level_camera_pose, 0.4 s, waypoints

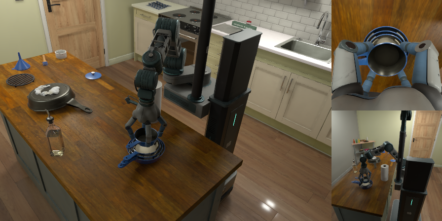R -44 718 871, 0 100 0, 98 0 19, 94, tips 0 -56 156, 56 0 157, 0 57 157, -57 0 157. Base. Camera 818, 3 56 83, 100 -5 0
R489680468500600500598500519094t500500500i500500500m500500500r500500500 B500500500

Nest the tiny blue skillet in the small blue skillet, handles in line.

R489679468500600499598500519079t500526495i461502489m497458487r542502487 B492500500
